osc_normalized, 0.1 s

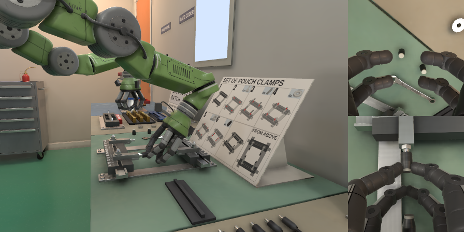R 430 -20 37, -60 0 -80, 0 100 0, 5, tips 18 -9 145, 18 12 145, -18 5 145, -18 -4 145. L 428 403 108, 0 0 -100, 79 61 0, 32, tips 18 24 131, 18 -24 130, -18 -24 130, -18 24 130. Base. Camera 267 -649 273, 33 93 -18, 94 -33 1

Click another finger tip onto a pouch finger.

[-0.009, 0.000, -0.001, 0.000, 0.000, 0.000, 1.00, 0.000, 0.000, 0.000, 0.000, 0.000, 0.000, 0.000, 0.000, 0.000, 0.000, 0.000, 0.000, 0.000, 0.000, 0.000, 0.000, 0.000, 0.000, 0.49, 0.000, 0.000, 0.000, 0.000, 0.000, 0.000, 0.000, 0.000, 0.000, 0.000, 0.000, 0.000, 0.000, 0.000, 0.000]
